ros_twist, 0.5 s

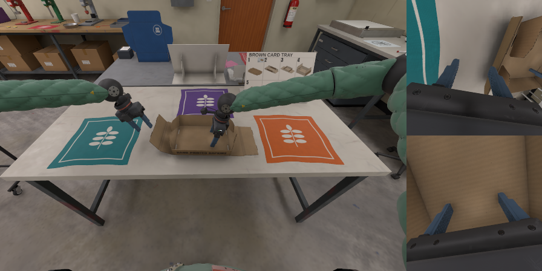R 693 -46 17, 1 26 -96, 100 -2 0, 90. L 698 284 81, 0 -37 -93, -2 -93 37, 58. Base. Head 0 45. Camera 143 2 587, 70 0 -71, 0 -100 0

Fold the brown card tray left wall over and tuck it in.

right_twist: {linear: {x: 0.000, y: 0.000, z: 0.000}, angular: {x: 0.00, y: 0.00, z: 0.00}}
right_gripper: {position: 0.090}
left_twist: {linear: {x: -0.002, y: -0.066, z: -0.001}, angular: {x: 0.00, y: 0.00, z: 0.00}}
left_gripper: {position: 0.058}
cmd_vel: {linear: {x: 0.000, y: 0.000}, angular: {z: 0.000}}
head: {pan: 0.00, tilt: 0.00}
